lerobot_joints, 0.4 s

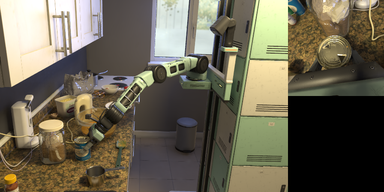R joints -41 87 12 37 -70 29 -103, 858 407 967, 68 19 -71, 27 -96 0, 73. Torso joints 877. Camera 583 1480 1592, -2 -95 -31, -100 1 3
{"j1.pos": -41.3, "j2.pos": 87.0, "j3.pos": 12.0, "j4.pos": 37.0, "j5.pos": -69.7, "j6.pos": 28.9, "j7.pos": -102.6, "grip.pos": 66, "t1.pos": 876.8}

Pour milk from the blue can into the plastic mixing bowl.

{"j1.pos": -42.0, "j2.pos": 77.9, "j3.pos": 5.7, "j4.pos": 54.4, "j5.pos": -78.5, "j6.pos": 13.3, "j7.pos": -96.6, "grip.pos": 57, "t1.pos": 876.8}
